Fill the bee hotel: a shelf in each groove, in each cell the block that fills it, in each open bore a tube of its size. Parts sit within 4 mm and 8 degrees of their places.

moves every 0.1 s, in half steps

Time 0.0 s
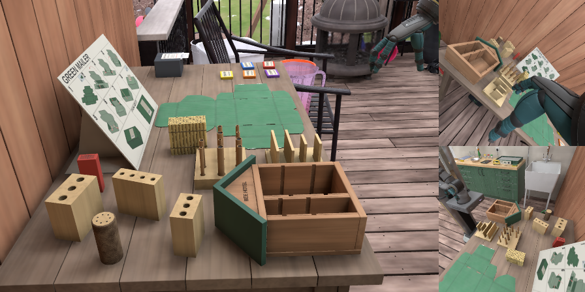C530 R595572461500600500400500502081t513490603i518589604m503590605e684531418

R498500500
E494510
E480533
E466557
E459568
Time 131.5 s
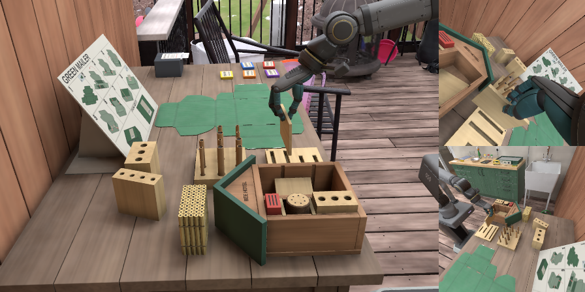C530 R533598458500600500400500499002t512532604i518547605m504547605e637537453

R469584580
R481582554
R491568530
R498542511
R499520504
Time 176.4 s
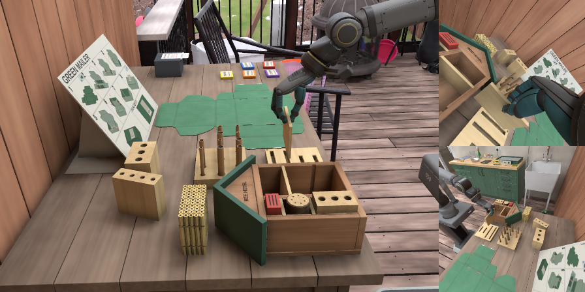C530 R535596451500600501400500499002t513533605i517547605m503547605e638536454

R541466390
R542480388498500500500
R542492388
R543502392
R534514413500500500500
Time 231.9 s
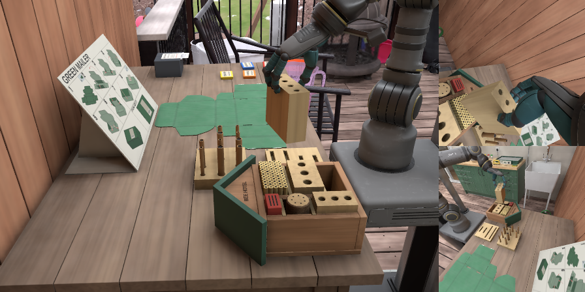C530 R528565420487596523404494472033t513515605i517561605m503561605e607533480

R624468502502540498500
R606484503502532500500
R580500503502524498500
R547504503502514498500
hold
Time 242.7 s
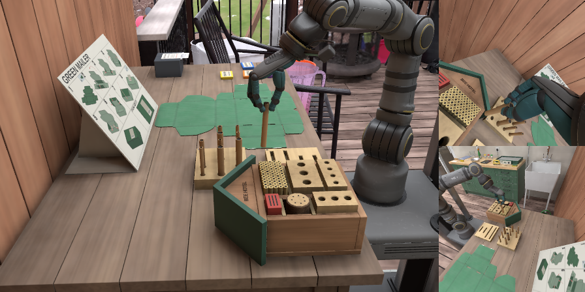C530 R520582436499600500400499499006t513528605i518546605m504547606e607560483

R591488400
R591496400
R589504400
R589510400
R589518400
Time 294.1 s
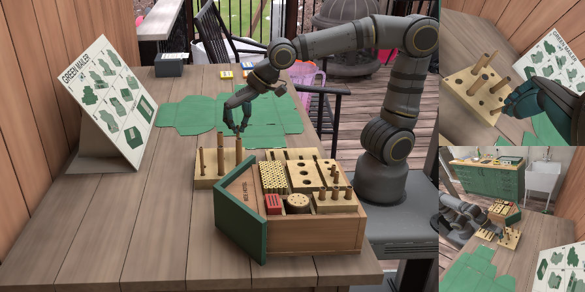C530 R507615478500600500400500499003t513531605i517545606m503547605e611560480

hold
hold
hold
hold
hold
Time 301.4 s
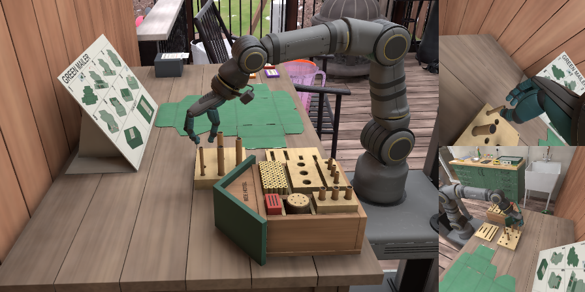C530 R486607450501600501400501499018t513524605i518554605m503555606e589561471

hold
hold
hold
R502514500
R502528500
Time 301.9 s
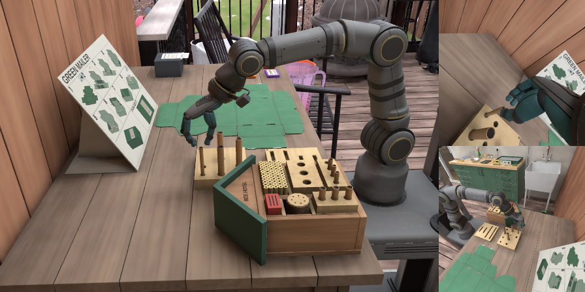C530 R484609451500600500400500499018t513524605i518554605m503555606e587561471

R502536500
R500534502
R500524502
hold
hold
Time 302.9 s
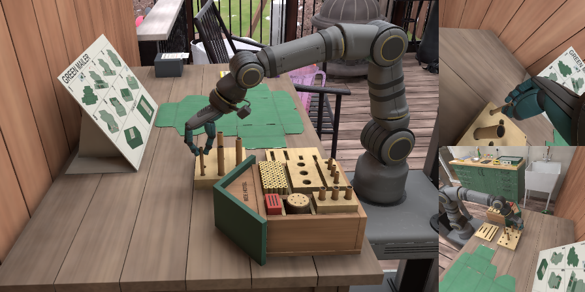C530 R485615451500600500400500499007t513530605i518550605m503548605e587561471

Rt500505500i500495500m500494500
Rt499500500i500495500m501500500
Rt500502499m501499499
Rt500504498i500499499m500498499
hold
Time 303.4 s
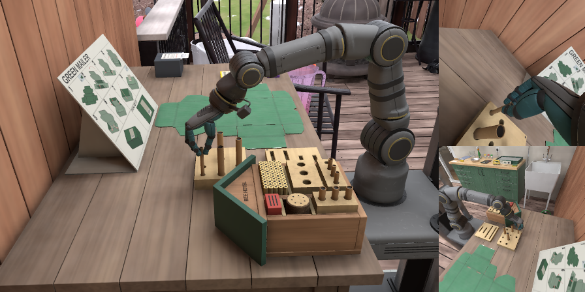C530 R485615451500600500400500499002t513531605i518546606m503546606e587561471

Rt500505499
hold
hold
hold
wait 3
R498470500
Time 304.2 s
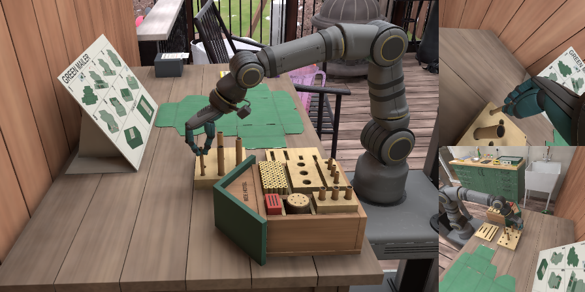C530 R485615451500600500400500499002t513532605i518547605m503546606e587561471

R500438500
R504404497
R513388494
R537390480
R564402467
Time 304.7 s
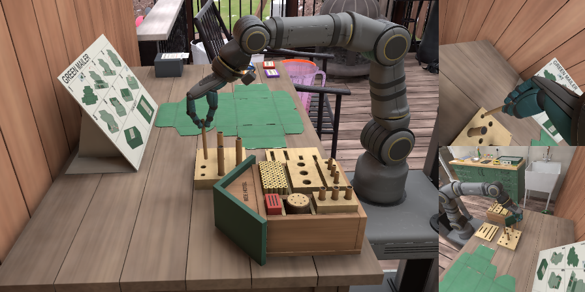C530 R488594448500600500400500499002t513532605i518547605m503546606e589561471

R588422457
R604442455
R614462453500500500500e576494530
R621474456
R623484462
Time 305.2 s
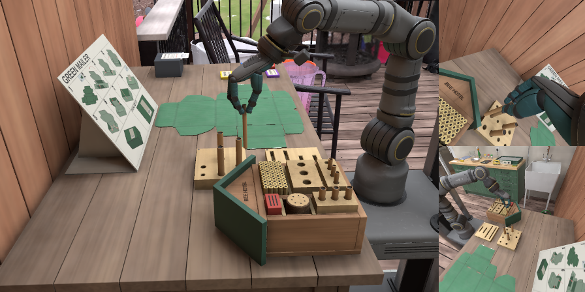C530 R512583438499600500400499499002t513532605i518547605m503546606e604559475

R624492468
R625498470
R627504471
R628510475
R622514478
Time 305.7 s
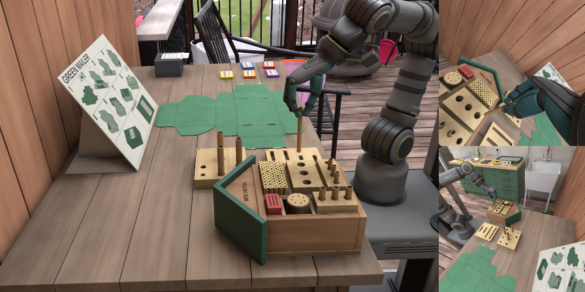C530 R540584431499600500400499499002t513532605i518547605m503546606e620562484

R601520484
R573522488
R540518496
hold
hold
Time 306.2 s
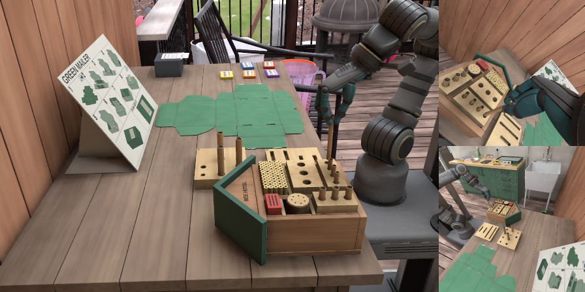C530 R553587429499600500400499499002t513532605i518547605m503546606e628566489

hold
R498500500
hold
R500504500505500503500
R500508498507500505500
R500516498507500505500
R498520500
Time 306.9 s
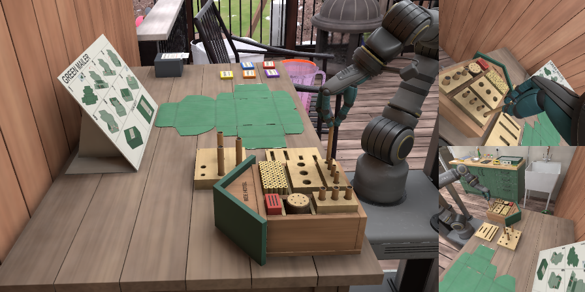C530 R553588429497600503400497499002t513532605i518547605m503546606e628566488

R498516502
R498508502
hold
hold
hold
R498526500
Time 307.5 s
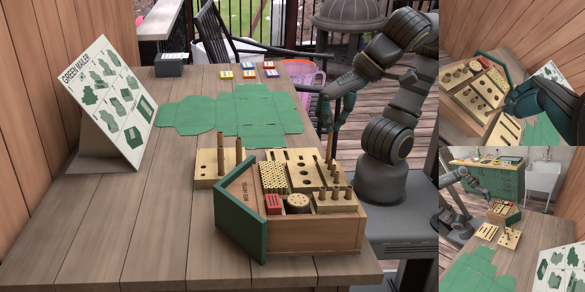C530 R553590429497600504400497499002t513532605i518547605m503546606e628566489

R498554502e501506516
R498578502e501506520
R498584502e497506521
R498570502e498502514
R498550502t500502499e499502508
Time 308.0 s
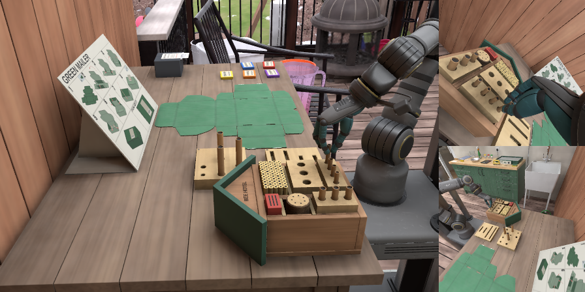C530 R553605429497600504400497499002t513532605i518547605m503546606e629567492

R498526502t500501500i500499500m500499500
Rt500499500i500501500m500501500
Rt500499500i500502500m500502500
Rt500498500i500503500m500502500
Rt500497500i500503500m500503500
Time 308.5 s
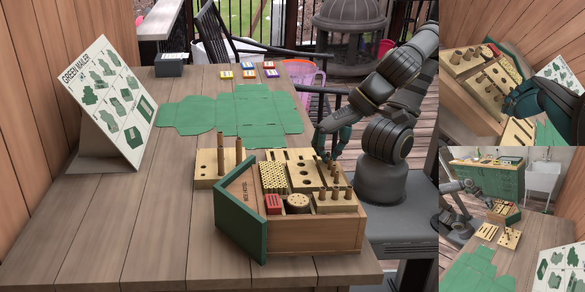C530 R553608429497600504400497499005t513530605i518549605m503548606e629567493

Rt500494500i500505500m500507500
Rt500494499i500505500m500507499
hold
hold
Rm501500500
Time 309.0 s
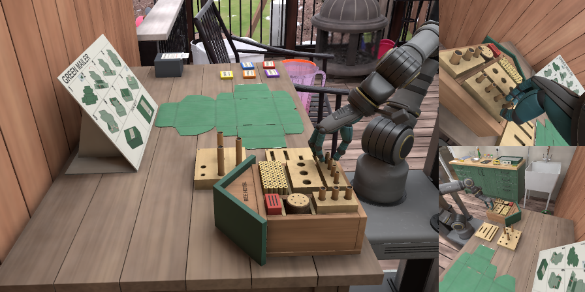C530 R553608429497600504400497499018t513524604i518554605m503555605e629567493

hold
hold
R498480500t500497501i500503500m500504500
R492460503
R467456511i500503500m500503500
R439464522t500499500
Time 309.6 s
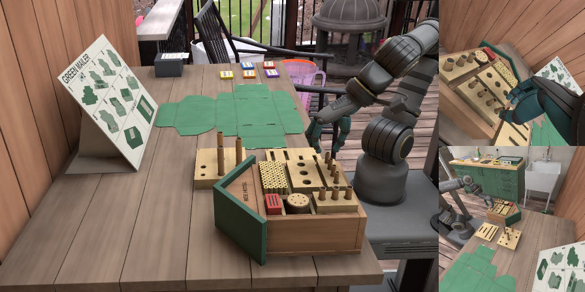C530 R552603430497600504400497499024t513521605i518557605m504558605e628567492

R410480535500500498500
R392490544498500498500
R385498553
R384502559498500498500
R390508569
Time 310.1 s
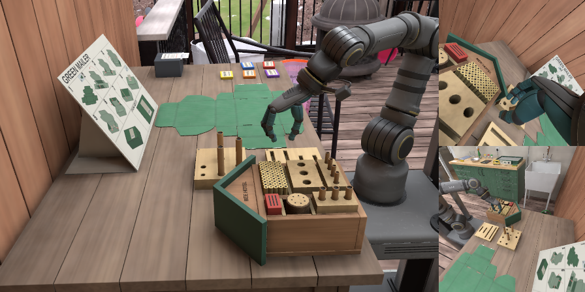C530 R530601439499600503400499499025t513521605i518558605m504558605e620562486

R393514576496500499500
R402520583
R413526585
R435530573498500500500
R456532554
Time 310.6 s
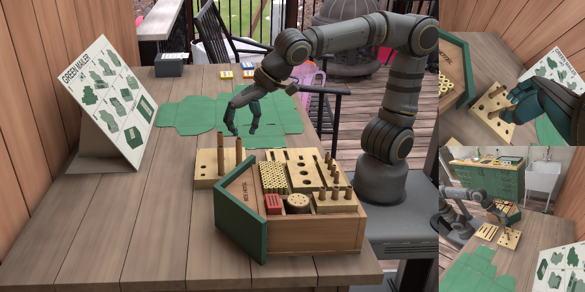C530 R509606457500600501400500499025t513521605i518558605m504558605e610560482

R477524530
R490512514
hold
hold
hold
R500514500
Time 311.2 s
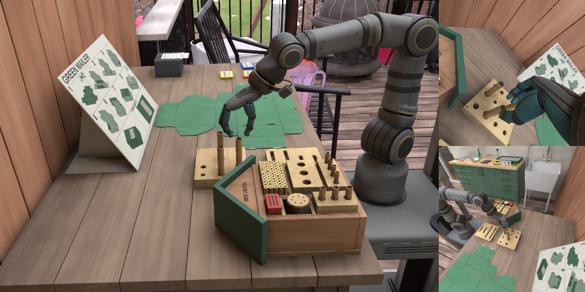C530 R507608460500600501400500499025t513521605i518558605m504558605e609560482

R500528502498500500500
R500536502
R500534502
R500522500
hold
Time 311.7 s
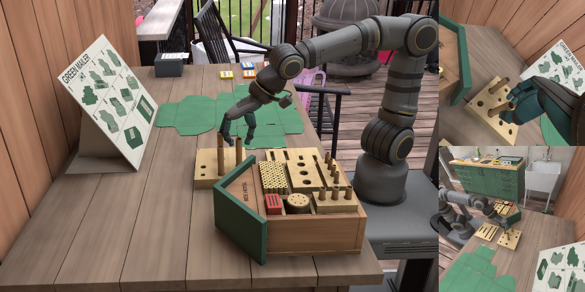C530 R507615460500600500400500499025t513521605i518558605m504558605e609560482

hold
R498500502t500504500i500497500m500497500
Rt500506500i500495500m500495500
Ri500495500m500495500
Rt500505500i500495500m500495500
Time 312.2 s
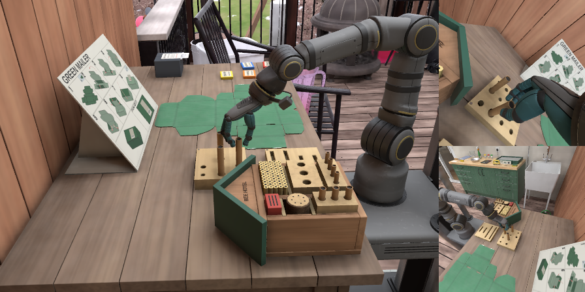C530 R507615460500600500400500499016t513526605i518554605m504554605e609560482

Rt500505500i500495500m500495500
Rt500505500i500494500m500495500
Rt499500500i500494500m500499500
Rt500504499i500498499m500499499
hold
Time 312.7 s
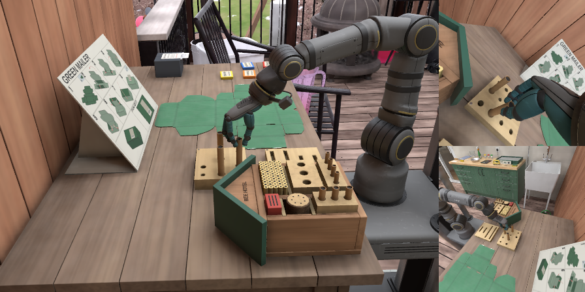C530 R507615460500600500400500499010t513527605i518549606m504551606e609560482

Ri499500499
hold
hold
hold
hold
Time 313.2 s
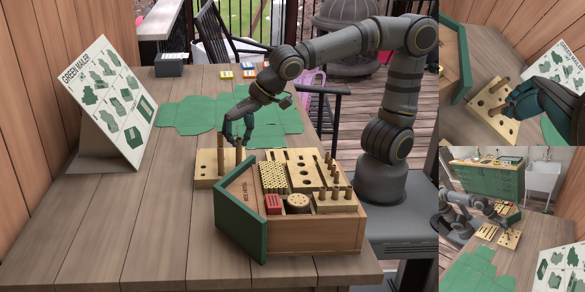C530 R507615460500600500400500499010t513528605i517550605m503551605e609560482

R498472500
R500442498
R505410491
R513394482e501502508
R524392464
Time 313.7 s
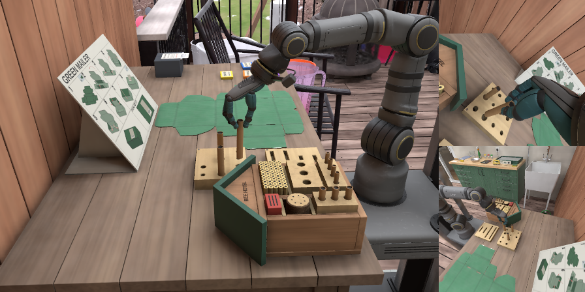C530 R508599458500600500400500499010t513528605i517550605m503551605e610560482

R537400443
R549420425
R559438411
R564456405
R567468398
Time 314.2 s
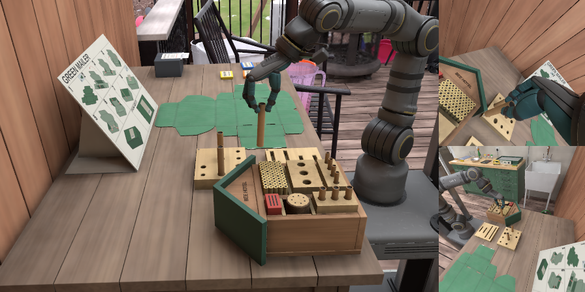C530 R519585442499600500400499499010t513528605i517550605m503551605e611560482

R567482398
R568492396
R567504398
R565514402
R552522421
